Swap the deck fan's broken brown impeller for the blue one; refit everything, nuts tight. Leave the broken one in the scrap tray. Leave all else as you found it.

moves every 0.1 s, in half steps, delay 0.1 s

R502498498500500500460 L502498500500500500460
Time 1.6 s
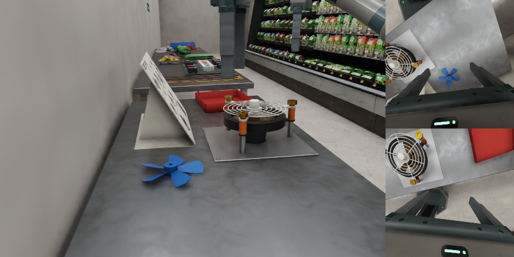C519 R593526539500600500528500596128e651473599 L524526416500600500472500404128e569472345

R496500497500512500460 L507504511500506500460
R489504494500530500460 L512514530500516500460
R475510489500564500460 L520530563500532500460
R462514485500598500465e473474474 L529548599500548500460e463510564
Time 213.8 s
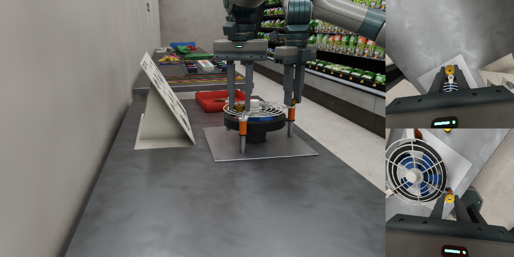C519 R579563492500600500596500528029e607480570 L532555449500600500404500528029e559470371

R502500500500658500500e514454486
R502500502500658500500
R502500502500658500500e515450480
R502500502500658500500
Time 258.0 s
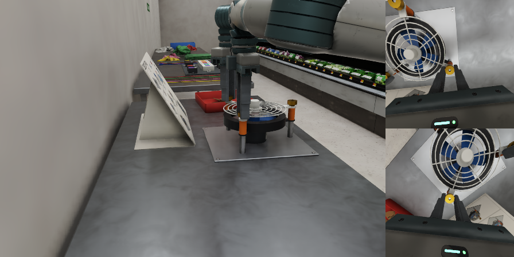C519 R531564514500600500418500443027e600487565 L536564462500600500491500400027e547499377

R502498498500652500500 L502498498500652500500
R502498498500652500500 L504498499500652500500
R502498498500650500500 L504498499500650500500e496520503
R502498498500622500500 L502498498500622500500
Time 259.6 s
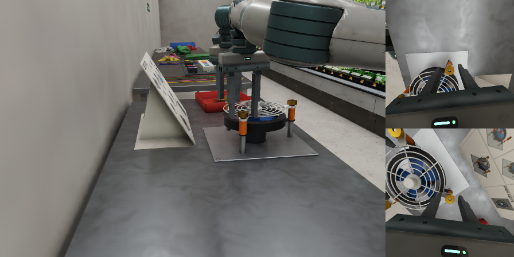C519 R531564514500600500421500561074e600481562 L536564462500600500403500478074e546504378

R502498500500370500500 L502498500500370500500e502488500
R502500500500356500500 L502498500500356500500
R502500500500352500500 L502498500500352502500
R502498500500350500500e493530507 L502498498500350500500e504480501
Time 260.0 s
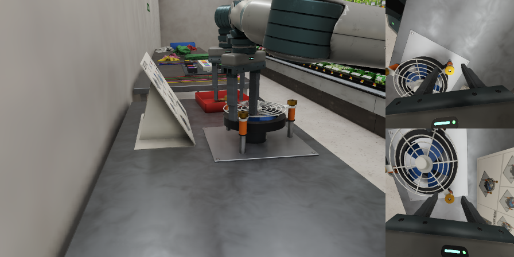C519 R531564514500600500400500495074e600486564 L536564462500600500440500420074e547501378

R502498500500348502500 L502498498500348500500
R502498500500348502500 L502496500502348500500
R504498499500348500500 L502498500500348500500
R502498498500350500500 L502498500500350500500e504482503
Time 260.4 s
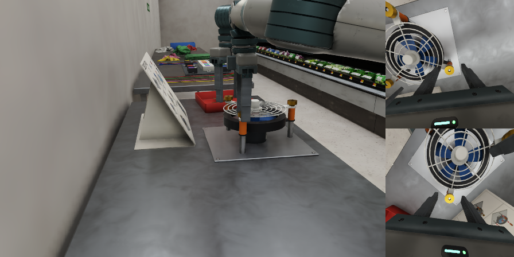C519 R531564514500600500439500421074e599490566 L536564462500600500522500402074e547498377

R502498500500350500500 L500498498500350500500
R502498500500350500500 L502496498500350500500
R504498501500350500500e494522501 L502498498502348500500e506476503
R502500498500350500500 L502498500502348502500
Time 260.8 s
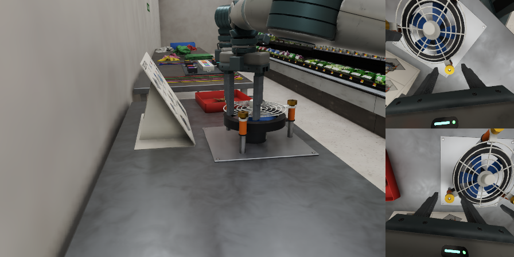C519 R531564514500600500519500402074e598494567 L536564461500600500588499452074e548494377

R502498498500348500500 L502498500500348502500
R502498498500348500500 L504498501500350500500
R502498500500348500500 L502498500500350500500e507474507
R502498500500350500500 L502498500502350500500
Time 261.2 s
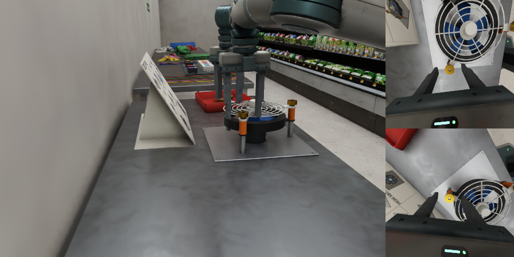C519 R531564514500600500587500450074e598497567 L536564462500600500594500535074e549490378

R502498500500350500500 L502498498500350500500
R504498501500350500500e496516499 L504498499500348500500
R504498501500348500500 L502498498500348500500e509470509
R502498500500360500460 L502498500500360500460
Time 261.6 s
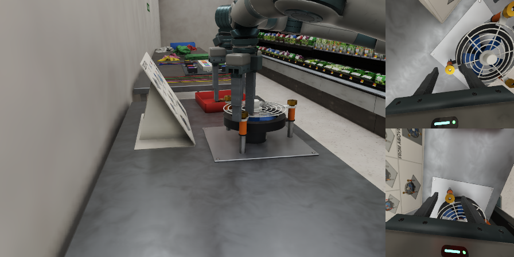C519 R531564514500600500594500533074e598500568 L536564461500600500535500594074e551485378

R502498498500402500460 L502498500500402500460
R502498498500446500460 L502498500500446500460
R502500498500480500460 L502498500500480500460
R502500500500494500467 L502496500500494502467
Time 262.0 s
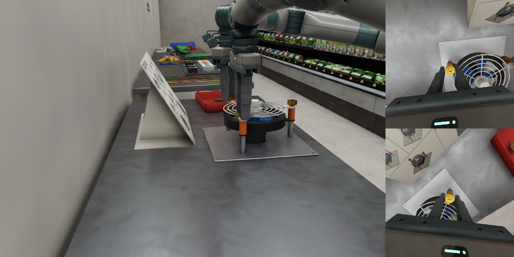C519 R531564514500600500565500576027e597501568 L536564462500600500482500598027e552482379

hold
R502500500500510500500 L502496498500512500500
R502500500500550500500 L502498498500552500500
R502500500500594500500 L502498498500596500500
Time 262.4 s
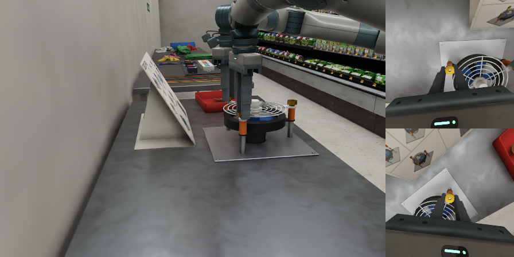C519 R531564514500600500566500575027e597501568 L536564462500600500484500599027e552482379

R502500498500628500500 L502498498500630500500e490530497
R502500500500642500500 L502498498500644500500
R502500500500646500500e501482494 L502498498500648500500
R502500500500646500500 L502498498500648500500
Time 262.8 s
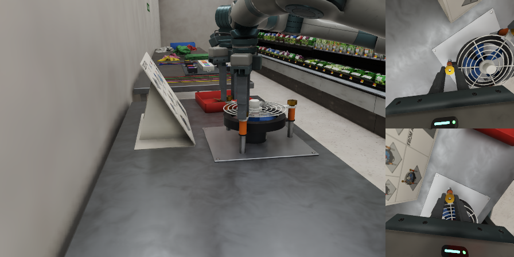C519 R531564514500600500599500516027e598499568 L536564462500600500551500586027e550487378

R502500500500646500500 L502498498500648500500
R502500500500646500500 L502498498500648500500e492528499
R502500500500646500500 L502498498500648502500
R502500500500646500500 L502498498500648502500
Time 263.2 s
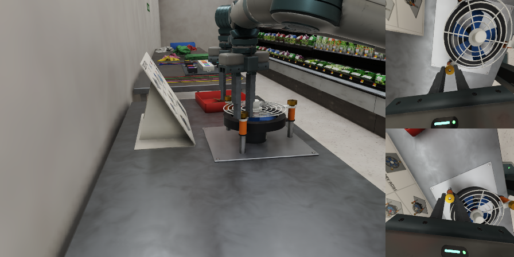C519 R531564514500600500579500438027e598496567 L536564462500600500598500519027e549492378

R504500499500646500500 L502498498500648502500
R504500499500646500500e501480492 L502498498500650500500
R504500499500646500500 L502498498500650500500
R504500499500646500500 L502498498500650500500e494524503
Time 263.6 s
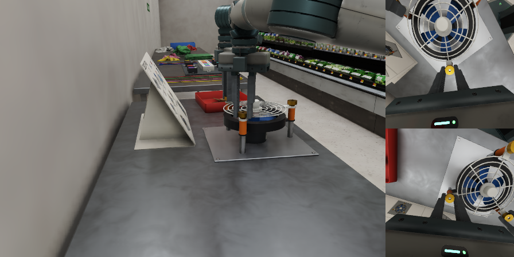C519 R531564514500600500508500400027e599492566 L536564462500600500579500439027e548496377

R504500499500646500500 L502498498500648500500
R504500499500646500500 L502498498500648500500
R504500499500646500500 L502498498500648500500e496520503
R504500499500646500500 L502498498500648500500
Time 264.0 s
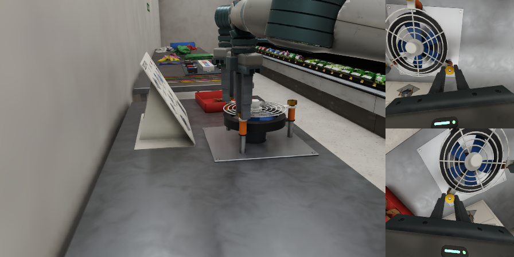C519 R531564515500600500432500427027e599489565 L536564462500600500508500400027e547500377

R504500499500634500500 L504498499500634500500
R502500498500592500500 L502498498500594500500
hold
hold
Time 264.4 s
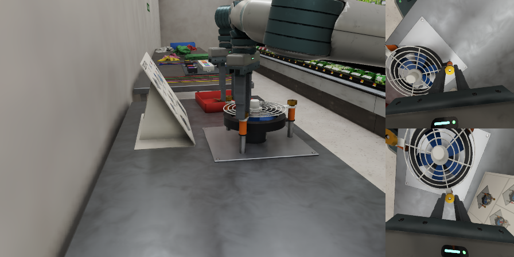C519 R531564515500600500401500484027e600486564 L536564462500600500443500418027e546502378

R503500496500508500500
hold
hold
L504496499500530500500
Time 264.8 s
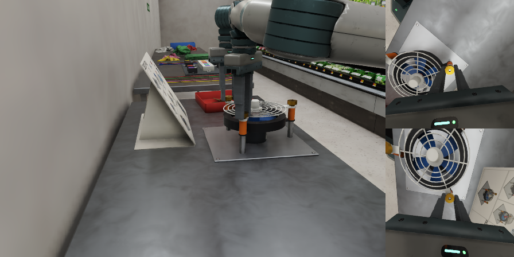C519 R531564515500600500401500488027e600486564 L536564462500600500440500420027e546502378

L504496499500552500500
L504496499500552500500
R503498496500502500518 L504496499500532500518
hold
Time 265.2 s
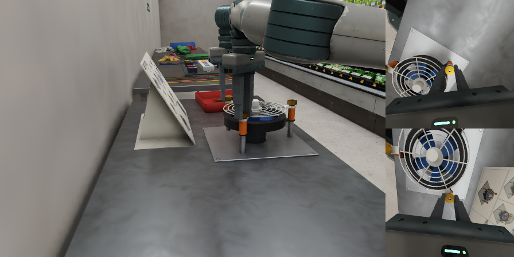C519 R531564515500600500401500489027e600486564 L536564462500600500424500435027e546503378

R502498498
hold
R502496500 L500496500
R502480500 L502482500
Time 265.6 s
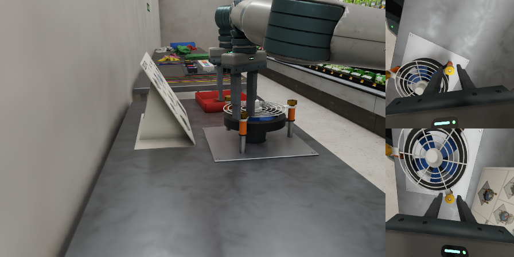C519 R531564514500600500401500490045e600486564 L536564462500600500422500438045e546503377

R502462500 L502462498e504476503
R503436510500492502500 L506438489500492500500
R507422525500480500540 L510422473500480500540
R508414560500454500540 L518416442500454500540
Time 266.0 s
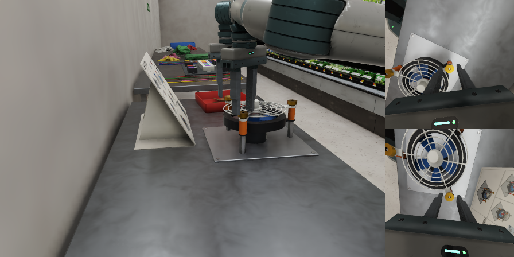C519 R531558515500600500401500488045e601482564 L536557461500600500423500436046e547498376

R510416594500430500540 L524416408500430500540
R512422621500410500519 L530422383500410500514e541452392
R515428631500402500500 L535428372500402500500
R515434629500402500500e539500543 L535434374500402500500
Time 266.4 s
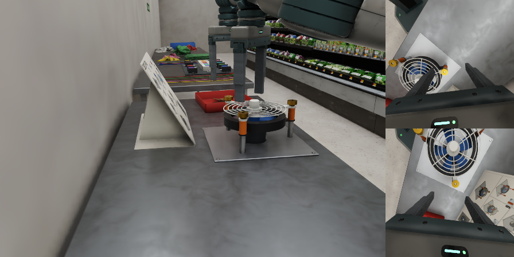C519 R532544530500600500413500450100e608481572 L540544446500600500453500412100e554490360

R514440619500408500500 L534440383500408498500
R511452596502426500500 L527454407498426498500
R509466570502446500500 L519466432498448498500
R505480539 L511480461498470498500
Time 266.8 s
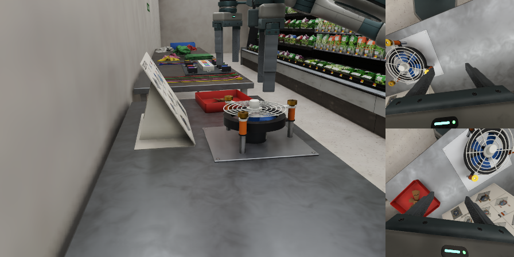C519 R534535549500600499447499415100e614480578 L545535428499600501500501400100e561486346

R504490519500486500500
R501496506
hold
hold
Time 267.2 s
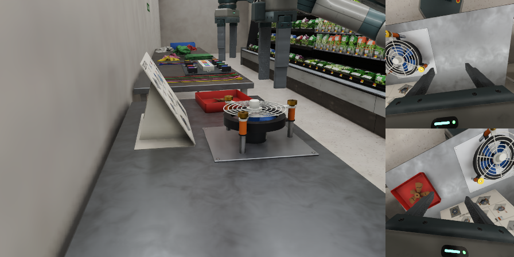C519 R534533552500600499455500411100e614480579 L546534425500600500509500400100e563486344

hold
hold
hold
hold
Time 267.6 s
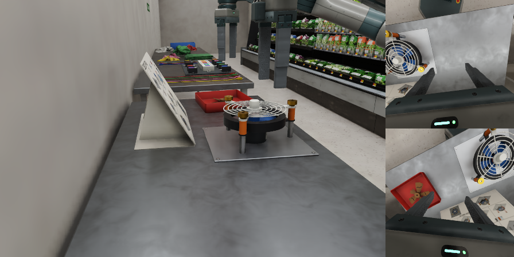C519 R534533552500600500455500411100e614480579 L546533425500600500509500400100e563486344

hold
hold
hold
